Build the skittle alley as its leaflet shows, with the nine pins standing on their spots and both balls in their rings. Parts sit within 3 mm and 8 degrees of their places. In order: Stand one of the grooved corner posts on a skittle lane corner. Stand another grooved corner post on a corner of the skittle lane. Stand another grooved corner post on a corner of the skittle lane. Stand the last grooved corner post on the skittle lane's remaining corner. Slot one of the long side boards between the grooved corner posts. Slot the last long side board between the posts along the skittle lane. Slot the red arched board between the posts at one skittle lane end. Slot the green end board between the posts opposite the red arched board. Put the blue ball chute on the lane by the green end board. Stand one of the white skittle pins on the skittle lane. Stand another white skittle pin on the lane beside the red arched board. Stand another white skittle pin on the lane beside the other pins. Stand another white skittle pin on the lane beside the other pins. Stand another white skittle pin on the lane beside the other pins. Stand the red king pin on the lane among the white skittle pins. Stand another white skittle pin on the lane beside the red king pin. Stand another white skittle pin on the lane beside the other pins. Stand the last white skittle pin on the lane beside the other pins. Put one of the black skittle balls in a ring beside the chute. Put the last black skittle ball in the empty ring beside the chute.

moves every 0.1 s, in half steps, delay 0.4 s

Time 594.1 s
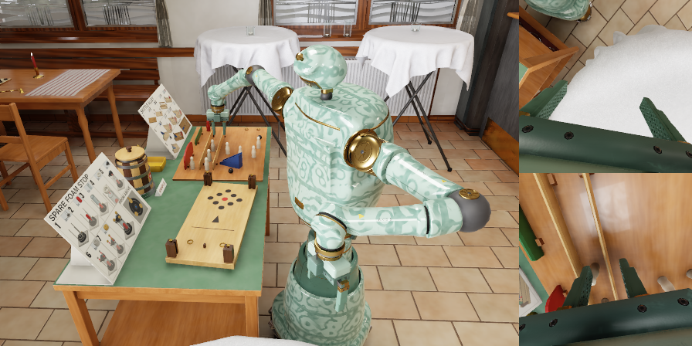C530 R442714709500600500600500497041e493624669 L538689419500600501546501411110e611626418

R499540498
R499554498
R500556500500502500500
R500546500
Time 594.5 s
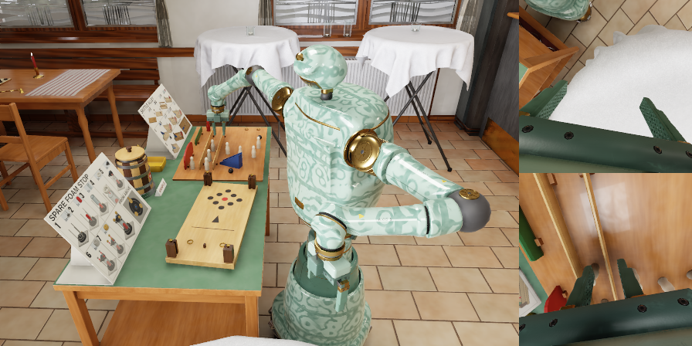C530 R442715709500600500600500497024e492624669 L538689419500600501546501411110e610626418

R500532500
R500516500
hold
hold
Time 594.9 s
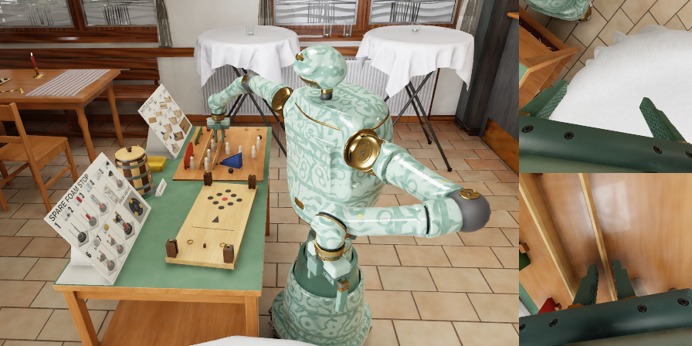C530 R442726708500600500600500497023e488631667 L538689419500600501546501411110e611626418

hold
hold
R500500500500500500476
hold
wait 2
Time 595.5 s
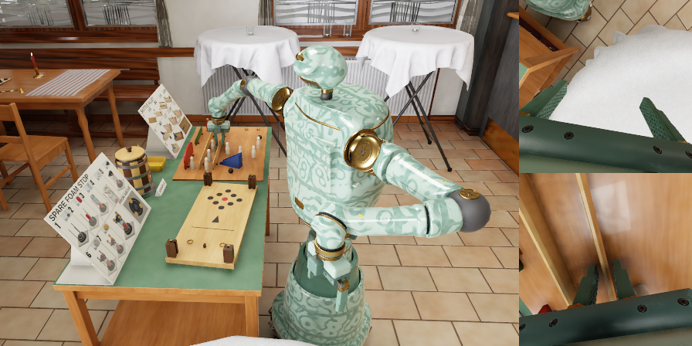C530 R442729708500600500600500497023e486635666 L538689419500600501546501411110e611626418

R500492500
R500472500
R502448495
R500426479498500501500
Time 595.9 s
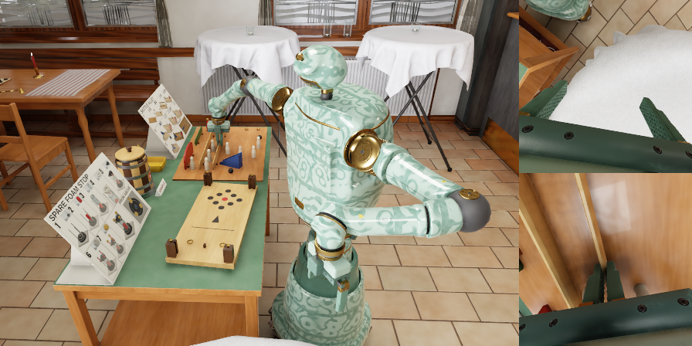C530 R442729708500600500600500497006e486635666 L538689419500600501546501411110e610626418

R498418458
R497428434
R494444415497502499500
R493458404
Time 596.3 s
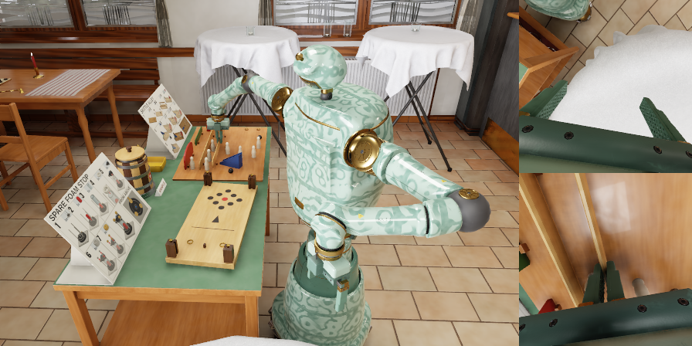C530 R442724708500600501600500497006e489630668 L538689419500600501546501411110e610626418

R493470397497502499500
R494480395
R494486395499502498500
R494490395
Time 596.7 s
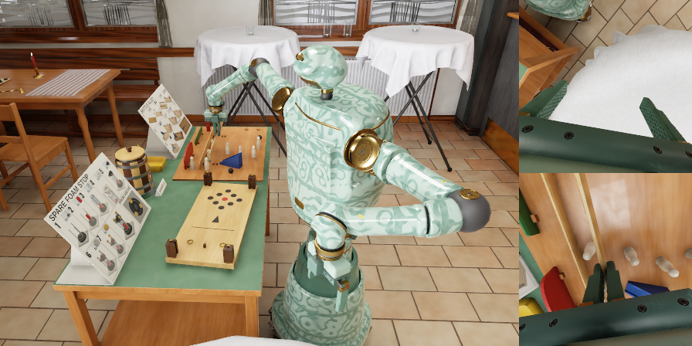C530 R441708695500600500600500496006e498615670 L538689419500600501546501411110e610626418

R493492393498502501500
R491494394
R491494394497502499500
R494494395497502499500
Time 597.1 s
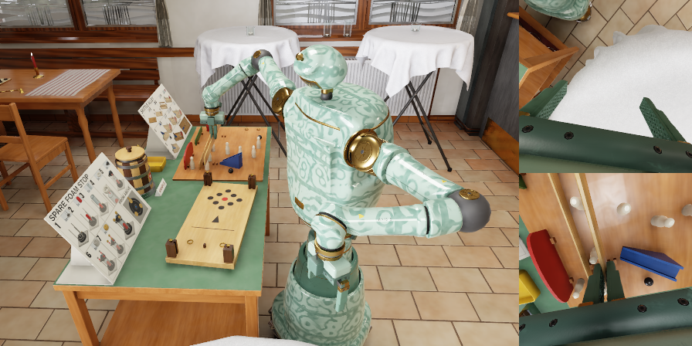C530 R439703672500600501600500494006e499607668 L538689419500600501546501411110e610626418

R494496395498502501500
R492494395498502501500
R492494395499502498500
R494494395499502498500
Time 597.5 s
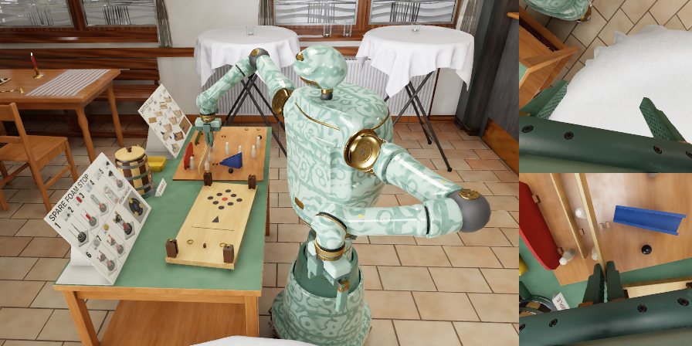C530 R438702649500600500600500493006e495606666 L538689419500600501546501411110e610626418

R493496393
R492496395498504501500
R492494398e457660462
R492494398498504501500e449630437
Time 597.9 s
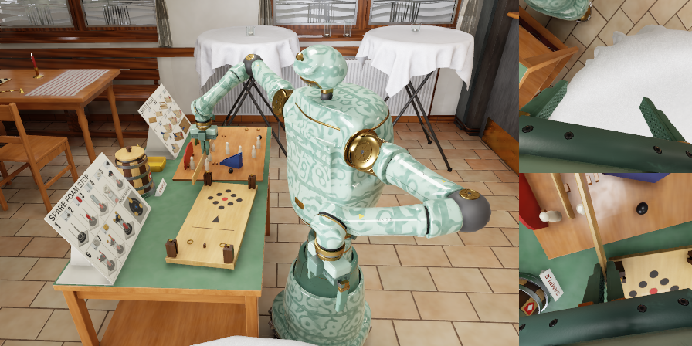C530 R436701626500600501600500491006e488613665 L538689419500600501546501411110e610626418

R493494393e441590423
R493494393
R491492394500502500500
R492494395
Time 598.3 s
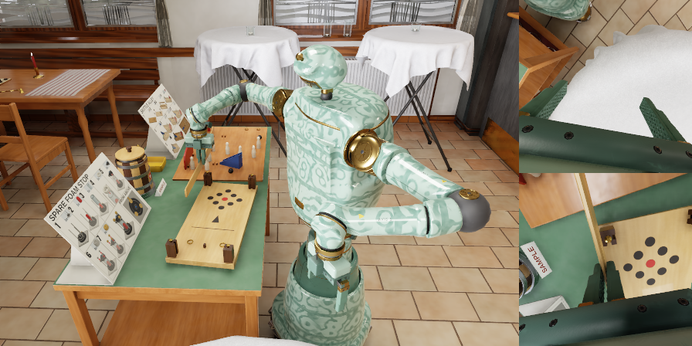C530 R435700604500600500599500489006e479643661 L538689419500600501546501411110e610626418

R493502402
R496524419498502501500
R498542440
R499546469e507542469
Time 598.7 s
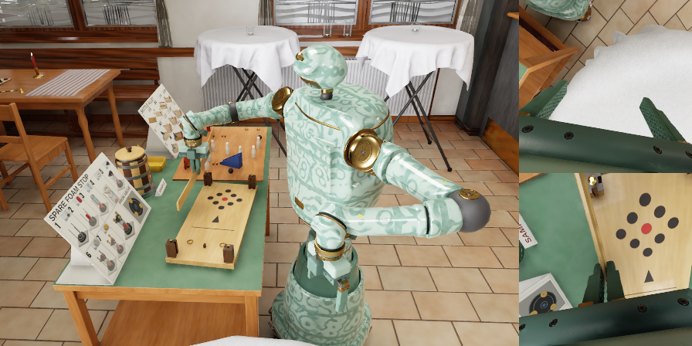C530 R433699580500600500599500488006e466658642 L538689419500600501546501411110e610626418

R500536491e512534489
R501520502
hold
hold
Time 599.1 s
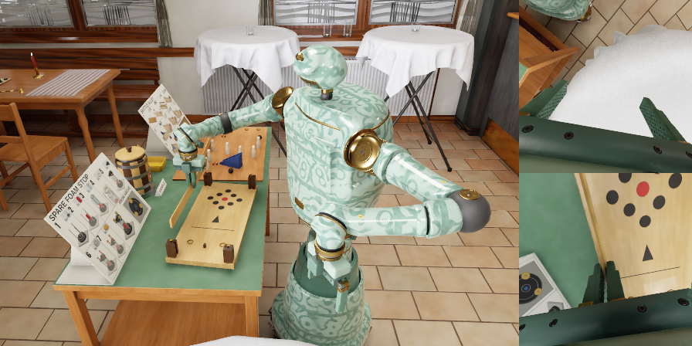C530 R432703561500600500599500486006e459664626 L538689419500600501546501411110e610626418

R501510502
R500520500
R498524501
R501522502
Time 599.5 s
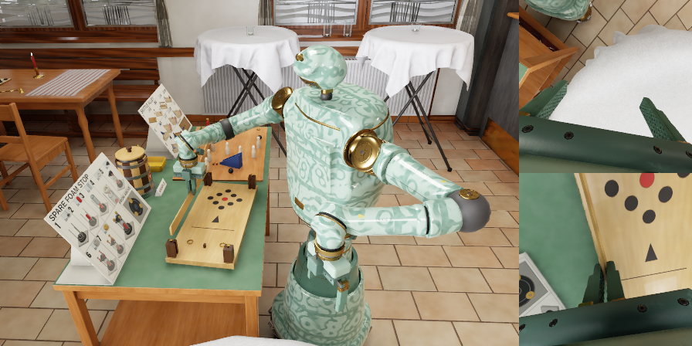C530 R431708560500600500599500486006e461668625 L538689419500600501546501411110e611626419

R501514502
hold
hold
hold
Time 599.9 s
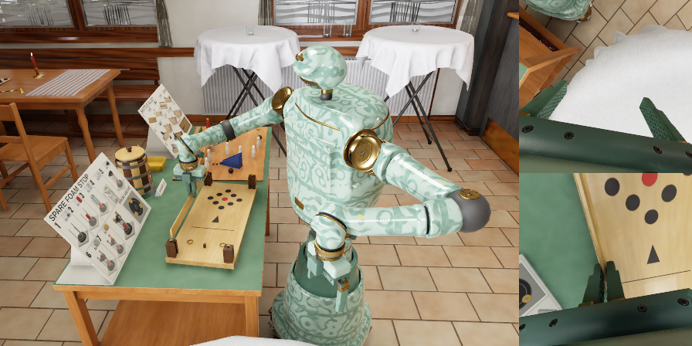C530 R431712560500600500599500486006e462670625 L538689419500600501546501411110e611626419

hold
hold
R502498499
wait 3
R500520500
R500542500
R500550500
